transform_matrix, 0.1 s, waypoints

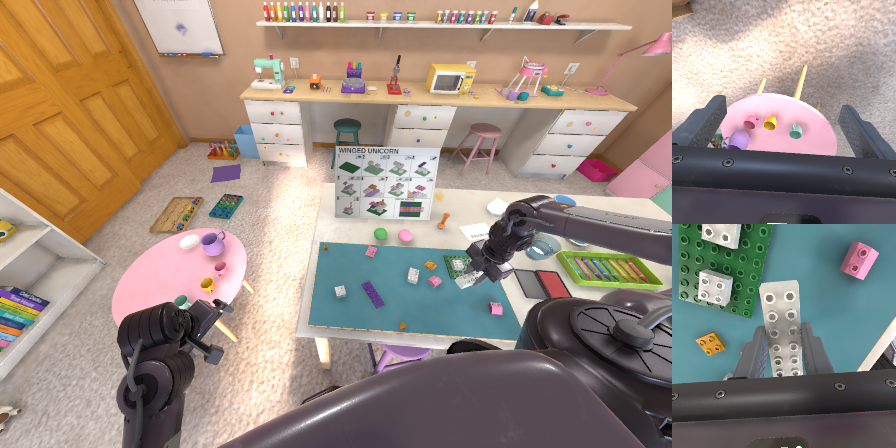R 284 -561 95, 0 0 -100, -100 4 0, 30. L 395 185 157, 27 -3 -96, -56 81 -18, 110. Base. Head -22 48. Camera 126 -33 730, 62 -25 -74, -38 -93 0
right matrix: -0.045 -0.999 -0.002 0.284 -0.999 0.045 0.001 -0.561 -0.001 0.002 -1.000 0.095; gripper: 0.030
left matrix: -0.785 -0.555 0.273 0.395 -0.584 0.811 -0.030 0.185 -0.205 -0.183 -0.961 0.157; gripper: 0.110
base: 0.000 0.000 0.000
head: -0.386 0.838

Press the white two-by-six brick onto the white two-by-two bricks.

right matrix: -0.261 -0.965 -0.003 0.331 -0.965 0.261 0.005 -0.614 -0.004 0.004 -1.000 0.088; gripper: 0.000
left matrix: -0.790 -0.548 0.273 0.395 -0.577 0.816 -0.032 0.185 -0.205 -0.182 -0.962 0.157
head: -0.388 0.839
